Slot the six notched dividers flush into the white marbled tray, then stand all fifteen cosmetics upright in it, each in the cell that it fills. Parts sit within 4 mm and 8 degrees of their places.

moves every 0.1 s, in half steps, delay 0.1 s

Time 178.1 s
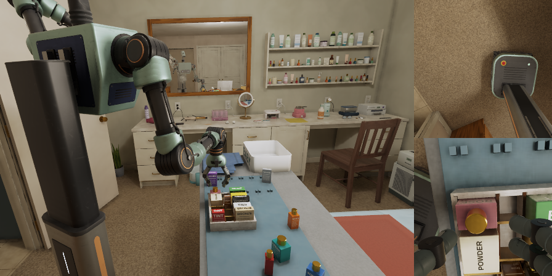C518 R512632479501600499600499502043t500470646i512530647m488529647e478572407 L371527554500600500589500454126t500575645i512426647m488426647e319430508

R588496449500496500500t500503500i500496500m500497500
R589496447i500498500m500498500
R587498446502496500500t500505499i500496499m500496499
R586500448502496500500t500501500i500499500m500499500
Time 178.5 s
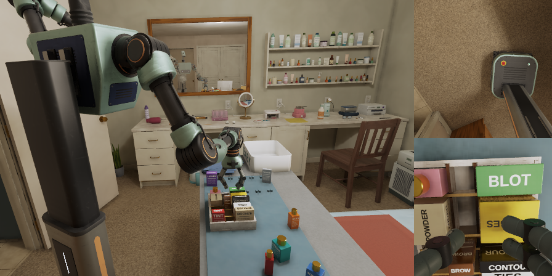C518 R530630468500600499600500505033t500475645i512525646m488525647e496562397 L371527554500600500589500454126t500575645i512426647m488426647e319430508

R589500447500496500500t500504499i500497499m500497499
R586500448500496498500t500499501i500501501m500501501
R589502447500496498500t500502500i500499500m500498500
R589504447500496500500t500498501i500500501m500500501
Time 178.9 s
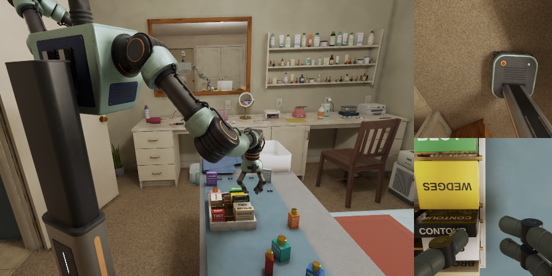C518 R549630457500600500600500508028t500478645i512523646m488523646e509551391 L371527554500600500589500454126t500575645i512426647m488426647e319430508

R586504448500496500500
R586504448502496498500
R586506448502496498500
R583508452500496498500
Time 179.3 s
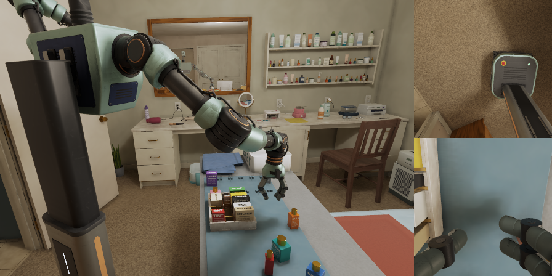C518 R568631446500600500599500511030t500476646i512523647m488523647e516544392 L371527554500600500589500454126t500575645i512426647m488426647e319430508

R570512457498496498500
R549514469
R528512481500498500500
hold
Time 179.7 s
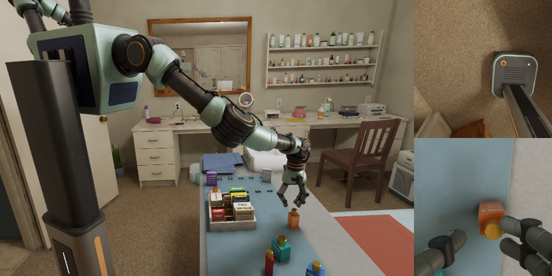C518 R583633437500600500599500513030t500476646i512523647m488523647e520544399 L371527554500600500589500454126t500575645i512426647m488426647e319430508

hold
hold
hold
hold
